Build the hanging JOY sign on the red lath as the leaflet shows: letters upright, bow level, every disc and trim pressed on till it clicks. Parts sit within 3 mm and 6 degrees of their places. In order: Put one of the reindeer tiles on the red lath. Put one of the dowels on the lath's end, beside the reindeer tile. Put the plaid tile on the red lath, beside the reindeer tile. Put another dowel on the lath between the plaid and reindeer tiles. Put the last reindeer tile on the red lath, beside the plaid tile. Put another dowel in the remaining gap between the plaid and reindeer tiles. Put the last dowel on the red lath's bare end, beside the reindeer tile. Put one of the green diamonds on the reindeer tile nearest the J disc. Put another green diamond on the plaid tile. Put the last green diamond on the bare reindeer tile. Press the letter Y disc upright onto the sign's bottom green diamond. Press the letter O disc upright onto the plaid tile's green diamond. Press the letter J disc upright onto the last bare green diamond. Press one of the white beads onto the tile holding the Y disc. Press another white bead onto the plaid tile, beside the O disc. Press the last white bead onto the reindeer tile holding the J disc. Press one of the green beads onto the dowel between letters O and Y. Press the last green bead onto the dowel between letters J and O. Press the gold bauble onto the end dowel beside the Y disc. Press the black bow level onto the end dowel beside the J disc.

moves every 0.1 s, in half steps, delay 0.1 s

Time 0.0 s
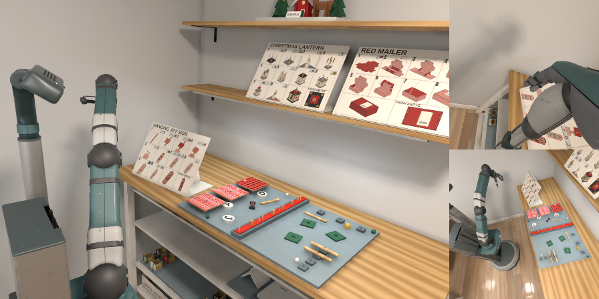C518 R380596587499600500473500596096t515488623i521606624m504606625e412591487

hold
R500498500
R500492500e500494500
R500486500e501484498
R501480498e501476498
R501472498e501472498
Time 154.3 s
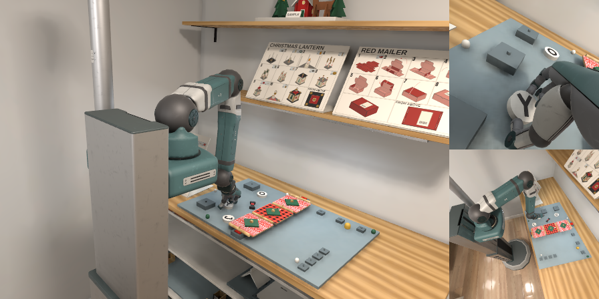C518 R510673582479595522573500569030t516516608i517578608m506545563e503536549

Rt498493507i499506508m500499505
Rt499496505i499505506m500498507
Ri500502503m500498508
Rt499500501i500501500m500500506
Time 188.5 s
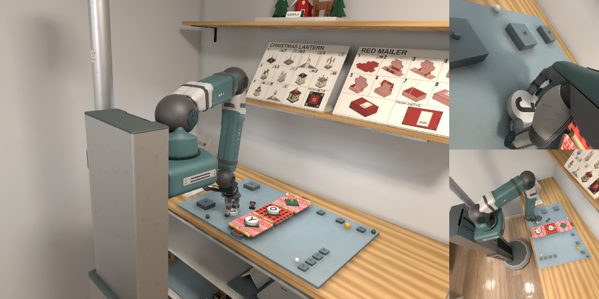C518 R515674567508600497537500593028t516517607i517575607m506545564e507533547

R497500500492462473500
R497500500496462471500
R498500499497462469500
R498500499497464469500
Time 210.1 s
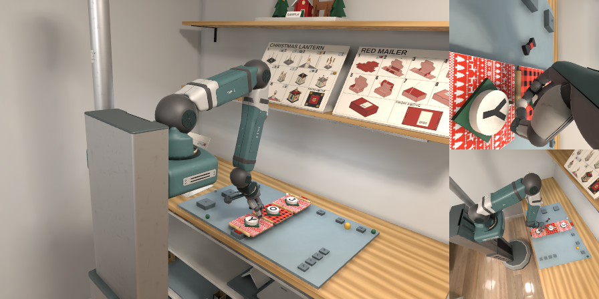C518 R543664546549586486513509599002t518533607i518558608m507543568e524526532

R500504500
R500506500
R500508500
R500510500
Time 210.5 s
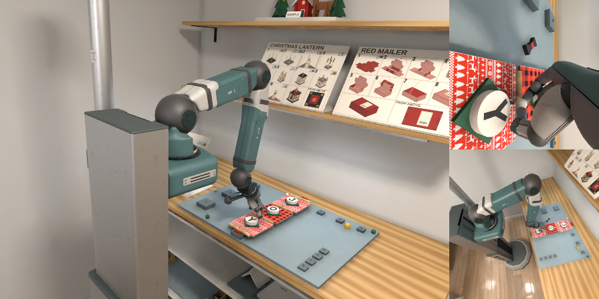C518 R544665546549586486513509599002t518533607i518558608m507543568e525527532

R498510499
R500508500
R500506500
Ri501498499
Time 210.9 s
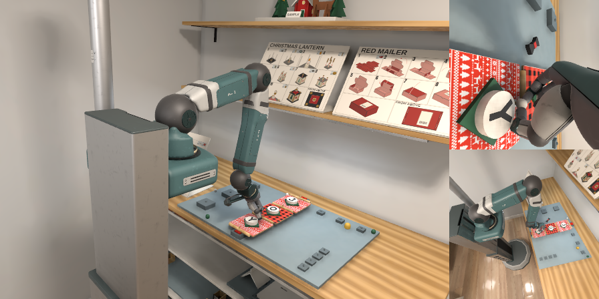C518 R543666546549586486513509599002t517533607i518558608m507543568e525529532

hold
hold
Rt501503498i500497499
Rt501504498m500501499
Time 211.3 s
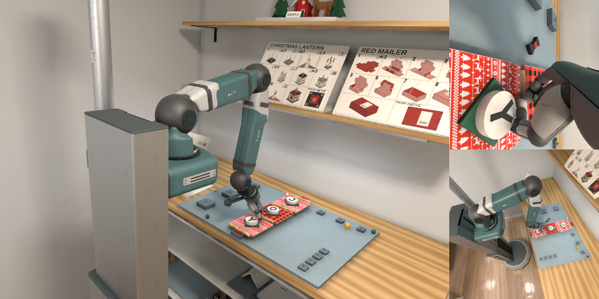C518 R543666546549586486513509599002t517533607i519558608m507543568e525529532

Rt500502499i500498499m500500499
Rt500500501i501500500m500499500
Rt500497501i500502500m500499501
Rt500495501i500504500m500500501
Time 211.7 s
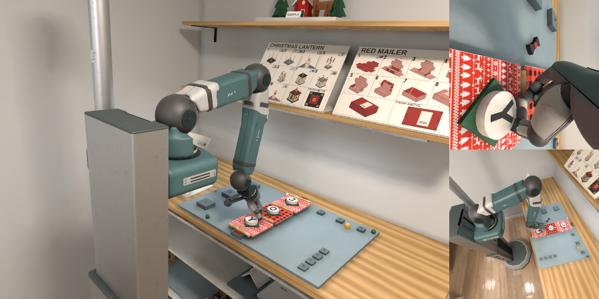C518 R543666546549586486513509599003t517533607i519558608m507543567e525529532

Ri500504500
Rt500498500
Rt500499499i500503500
hold
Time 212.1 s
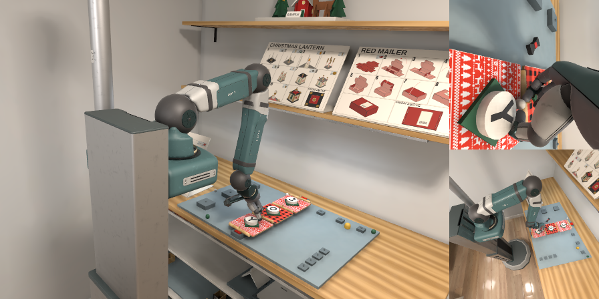C518 R543666546549586486513509599009t517529607i519561607m507543568e525529532

Ri499502501
hold
R500500500i500502502
R499500502500498500500
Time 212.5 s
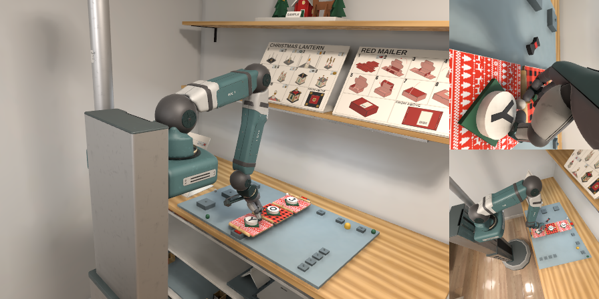C518 R543667546549586486513509599010t517528606i518563608m507543568e525529532

R497498500t501500500
R494498501
R497498500500498500500
Ri500500499
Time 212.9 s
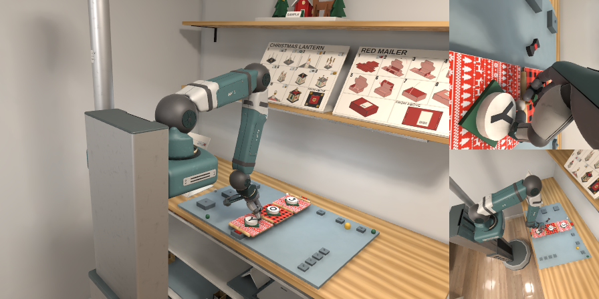C518 R542666546549586486512509599010t517528606i518564609m507543568e524528533

Ri500499499
R500500500500500500500
hold
Rt501505500i500495500m500500506
hold
Ri500495500
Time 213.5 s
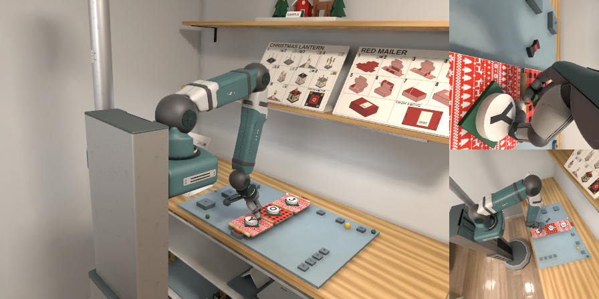C518 R542666546549586486511510599007t517530607i518561608m507543571e524528533

Rt500503500i500495500
Rt500503500i500495500
Rt500499499i500499499
Rt501503497i501495496m500500499
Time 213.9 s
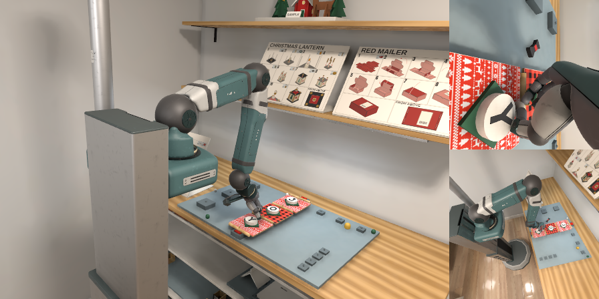C518 R542666546549586486511509599002t517533607i518557609m507543574e524528533

R501502498t501508495i502491494m500500497
Rt502512494i503488492
Rm500500497
R500504500t501512494i503486492m500500497
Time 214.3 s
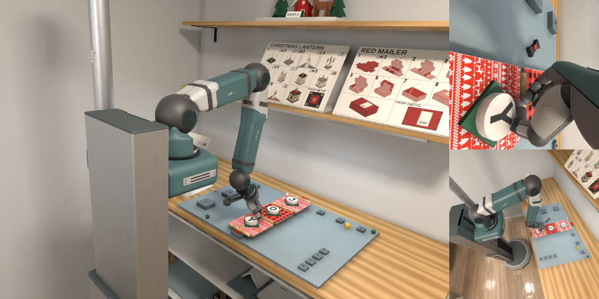C518 R542666546549586486511509599002t518534606i518557608m507543571e524528533

R500508500m500500497
R500512500m500500497
R500516500
R500520500m500500497
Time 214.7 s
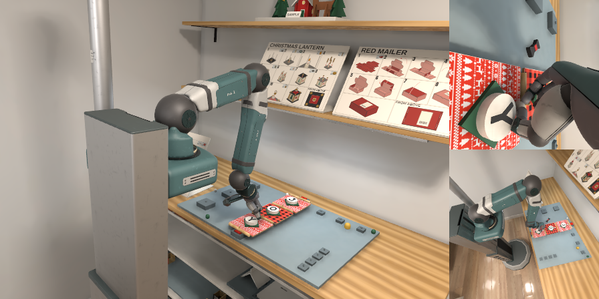C518 R542666546549586486511509599002t517534606i518558608m507543567e524529533

R501524498
R501526498m500500497
hold
hold
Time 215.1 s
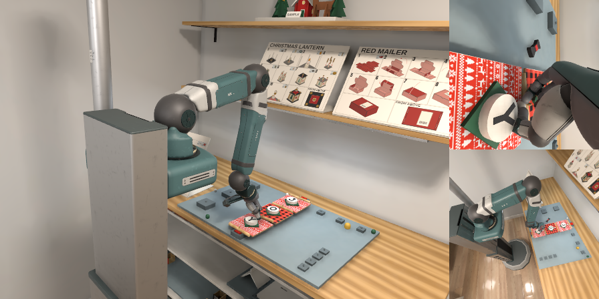C518 R542667546549586487511509599002t516534605i518558608m507543564e524530533

Rm500501499
hold
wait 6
R501516498
R501506498
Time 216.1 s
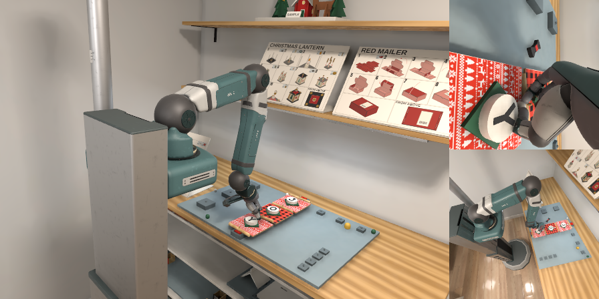C518 R542667546549586487511509599002t516534605i518558608m507544563e524529533

R501498498
R501492498
R501492498
R501494498
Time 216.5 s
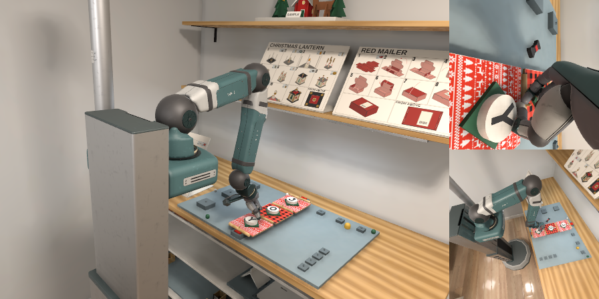C518 R542666546549586486511510599002t517534607i518557609m507544563e524528533

hold
hold
Rt501510495i502490494
R501502498t501503498i501496498
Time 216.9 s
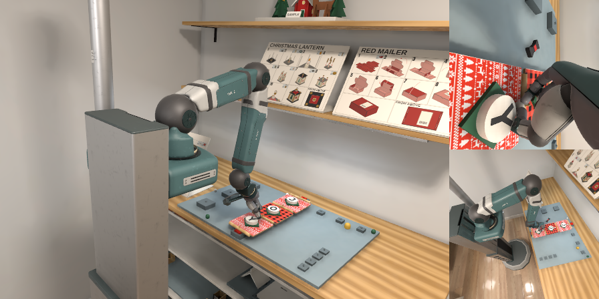C518 R542666546549586486511510599002t517533607i518557609m507544563e524528533

Rt500499500i500501500
Rt500496500i500503500
Rt499494500i499506500
Rt500497500i499507499m500499505
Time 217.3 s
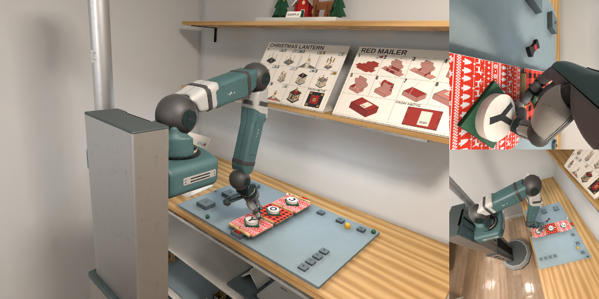C518 R542666546549586486511510599005t517531607i518559609m507544563e524528532

Ri499504499m500499506
Rt501501500m500500506
R500496500t500495500i499506500m499500506
R500476500t498483504i498517503m499500505
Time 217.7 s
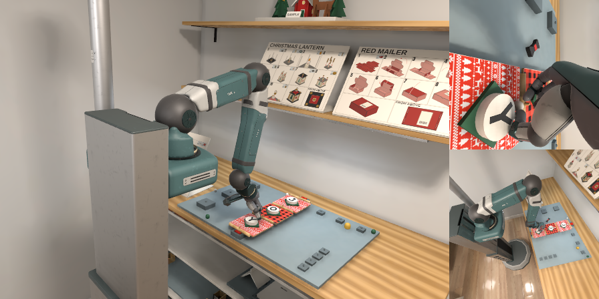C518 R542666546549586486511509599010t517529607i518564608m507544569e524528532

R504456508500502503500t498482512i498524516
R522448538501516520500t499481516i499519516m500500502
R544450573502532536500t501488512i500509510
R561460598503542541500t501495506i500502503
